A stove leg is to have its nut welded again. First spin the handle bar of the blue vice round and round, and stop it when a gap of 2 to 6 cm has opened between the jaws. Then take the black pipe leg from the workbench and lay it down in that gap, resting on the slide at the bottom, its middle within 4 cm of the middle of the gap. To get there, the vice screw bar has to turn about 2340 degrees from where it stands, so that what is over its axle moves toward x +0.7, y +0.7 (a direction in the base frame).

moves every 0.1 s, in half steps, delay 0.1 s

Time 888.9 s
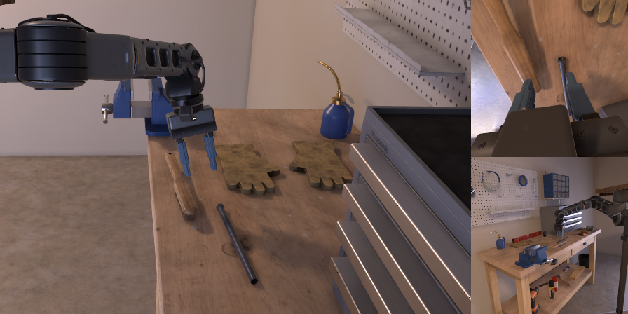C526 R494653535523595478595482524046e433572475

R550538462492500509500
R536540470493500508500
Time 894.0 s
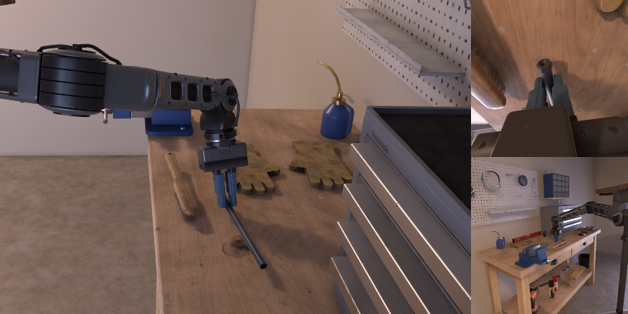C526 R508665530518595473594491533013e439585481

R514456580493462496500e521476556
R510462578493462496500e516478551
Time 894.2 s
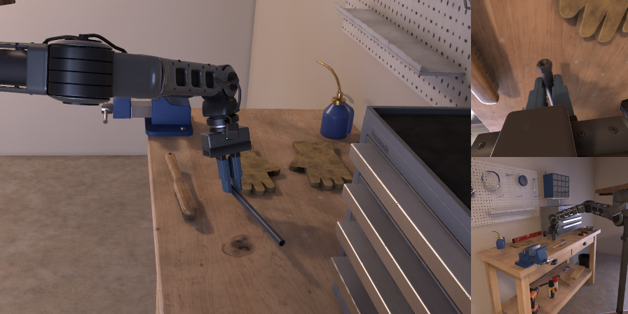C526 R511660540524594474587491548013e442581489

R506470573492462498500
R504472569490462497500
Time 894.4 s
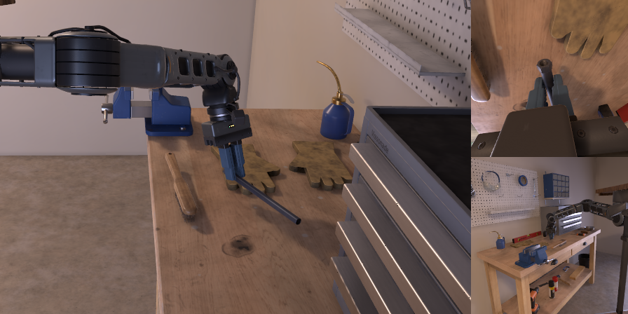C526 R512658546527593475582492557013e443580491

R499476562493464496500
R495478557493464496500
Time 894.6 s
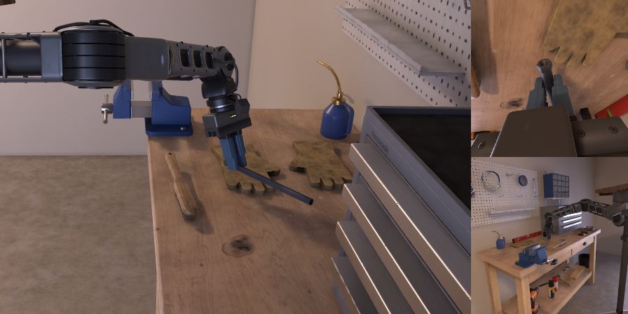C526 R513655553531592475573494568013e445579496

R490480552492462498500
R486480552492462498500e503486523
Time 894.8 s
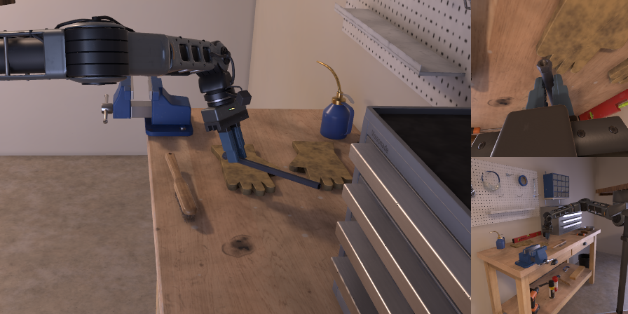C526 R512654559535591478563495577013e445578499

R485482547492462498500e501482519
R481482545493462496500e500482516
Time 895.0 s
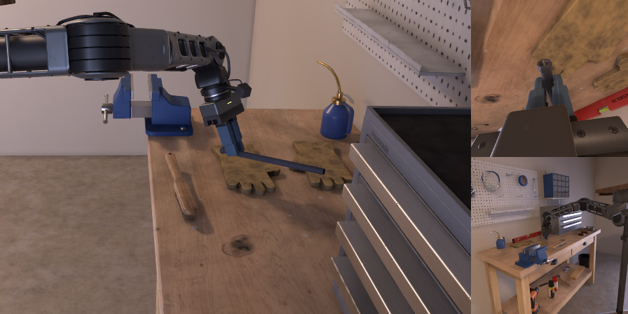C526 R511652566539590481549498587013e446575502

R478482538493462496500e498482508
R474482536492462498500
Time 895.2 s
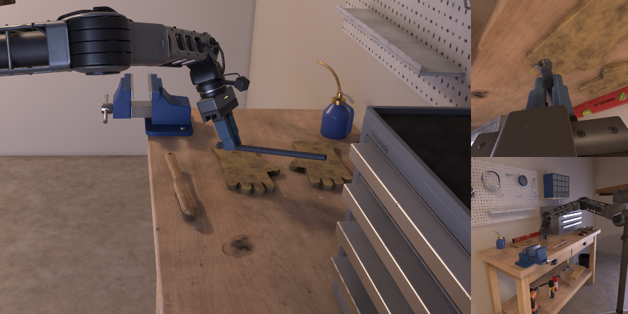C526 R510651569541589483540499592013e446574502

R472480532492462498500
R469482530492464498500
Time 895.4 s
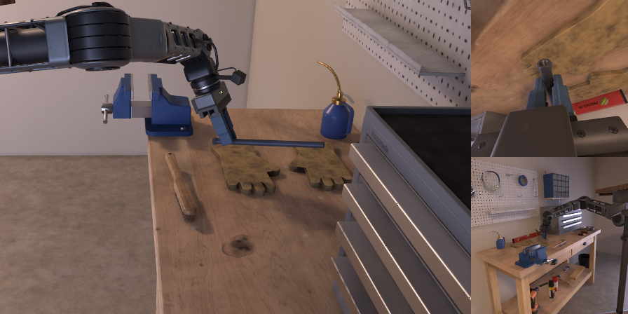C526 R507649574544589487523503597013e445572503

R463482527492464498500
R463482525492462498500
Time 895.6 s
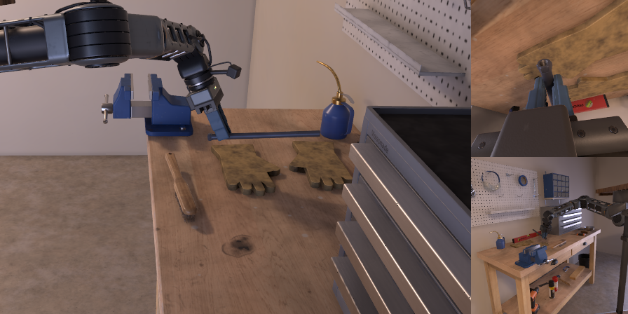C526 R504648576546588490513505599013e445571503

R460480521492462498500
R458482520492462498500
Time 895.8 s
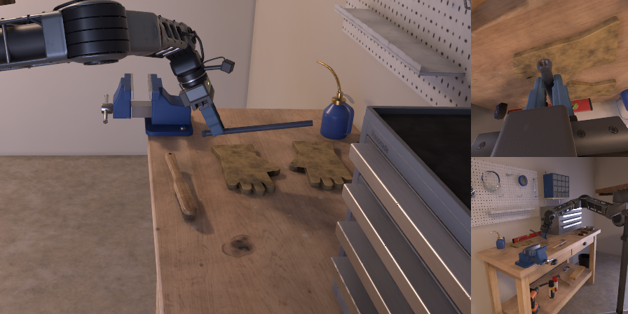C526 R499646580548588494496509600013e444569502

R456482521494464499500e496500484
R454480520494464499500e498510480
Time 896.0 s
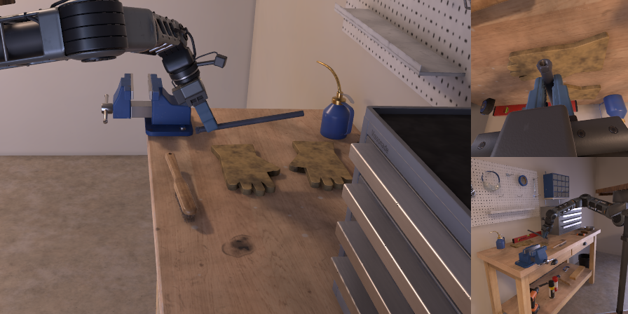C526 R496645581548587498485511598013e444568501

R453482517492464498500
R453480517493462496500
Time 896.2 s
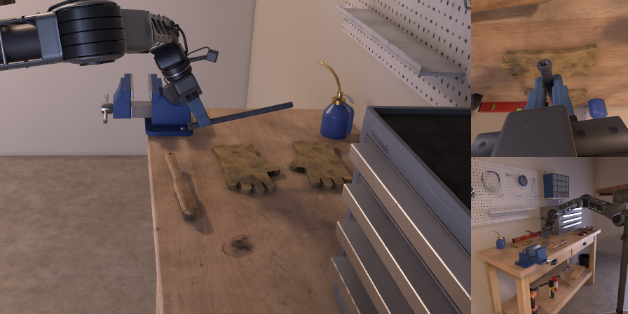C526 R490643584549587503470514594013e443569498

R449480519493462496500e494492487
R449480519492462498500e500514484
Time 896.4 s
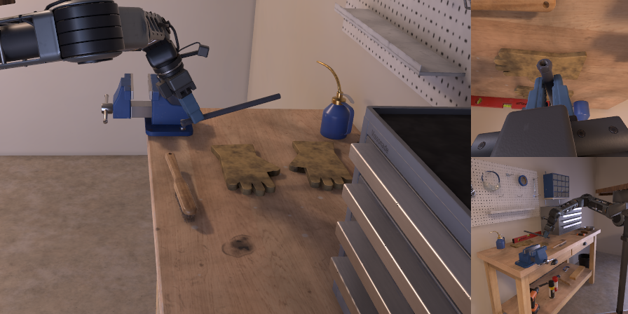C526 R487642586549587506460516590013e443568498

R449482519492462498500e501516487
R449480519492462498500e498500492
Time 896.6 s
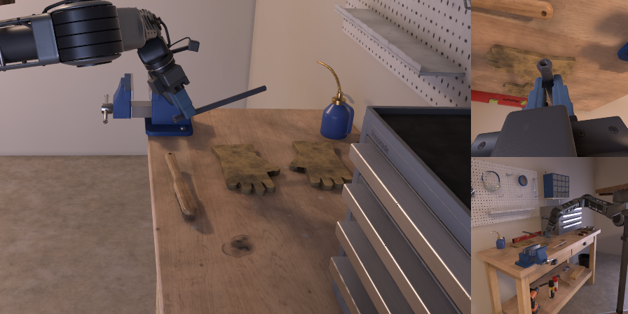C526 R482640588548587510448519583013e442569496

R449480524494462499500e496486500
R450482526494464499500
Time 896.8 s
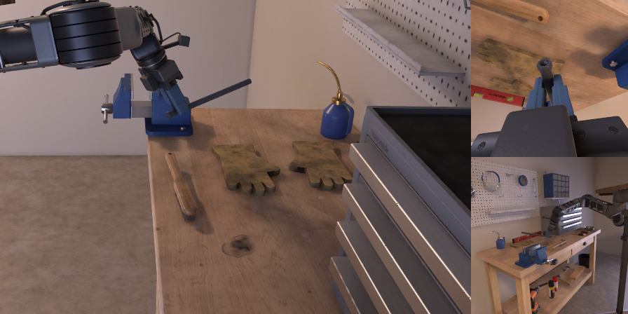C526 R475638591546587515434522572013e442568495

R451482529492462498500
R451484532492462498500
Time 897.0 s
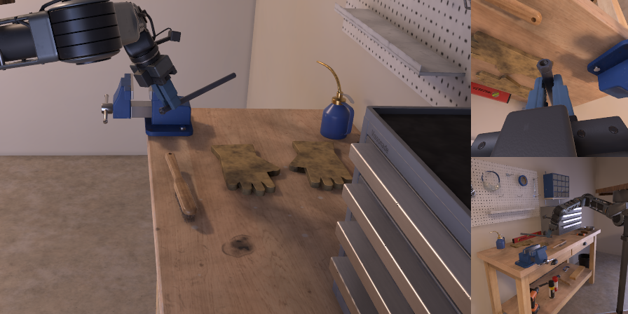C526 R472637594545587518428524565013e442567496

R452484535494462499500
R455486534494464499500
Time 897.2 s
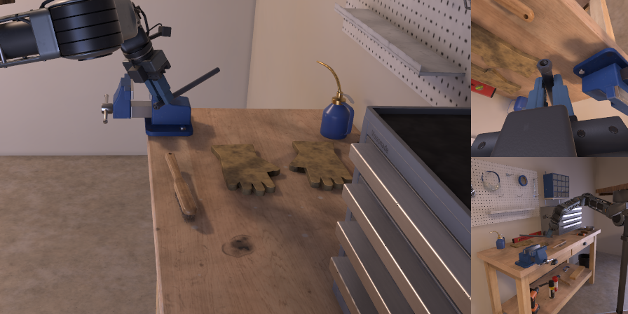C526 R467636598543588521419526553013e442566497

R457488538495464497500
R460490541495462497500e504492530
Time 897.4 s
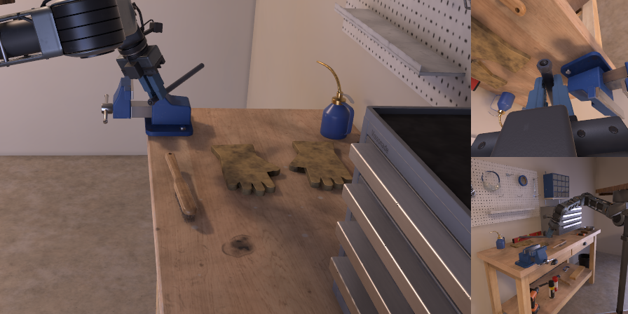C526 R463635601540588524413528541013e442565499

R463492543494462499500
R467494541494462499500
